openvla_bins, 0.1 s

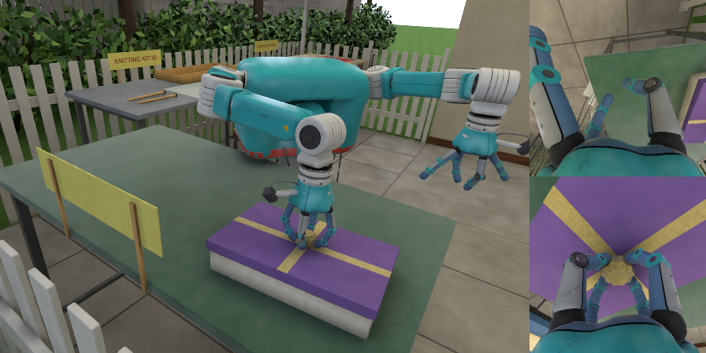R 81 123 679, -8 92 38, 38 -32 87, 32, tips 0 -21 123, 22 0 122, 0 23 122, -24 0 123. L 451 11 782, -4 90 44, 6 44 -90, 23, tips 0 18 123, 96 0 109, 0 -18 123, -96 0 108. Base. Camera 1284, 5 -90 -44

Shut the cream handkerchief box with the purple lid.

127 131 129 130 129 127 34 128 128 128 128 128 128 128 128 128 128 128 128 128 128 128 128 128 128 46 128 128 128 128 128 128 128 128 128 128 128 128 128 128 128
